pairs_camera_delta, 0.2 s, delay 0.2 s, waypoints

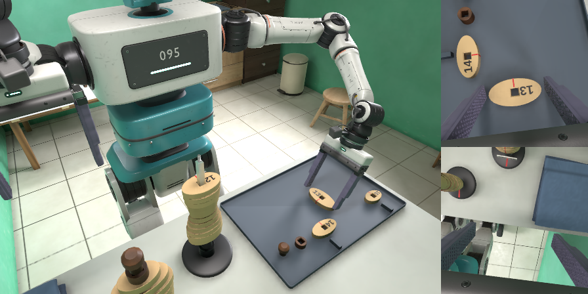R -271 41 478, 2 80 60, -84 34 -42, 128. L 300 137 864, -33 87 38, -54 -50 68, 98. Base. Camera 672, -2 -80 -60

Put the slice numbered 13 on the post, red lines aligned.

R: position x=+0 y=+0 z=+0 | L: position x=+0 y=+11 z=+7 rotation rx=-0.1 ry=+0.1 rz=-0.1 | base forward=+0 left=+0 turn_left=+0.0
